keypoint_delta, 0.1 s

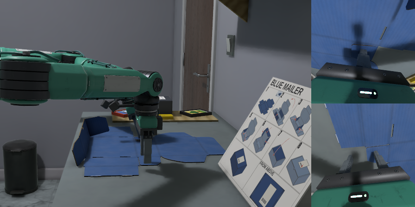R -21 358 1096, 0 100 0, -15 0 99, 63. L -47 373 1376, 28 96 3, -11 0 99, 0. Base. Camera 1255, 0 19 98, 100 -2 0

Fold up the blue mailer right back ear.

R515511495499500539501500458 L500511500498502503499502494 B500500500
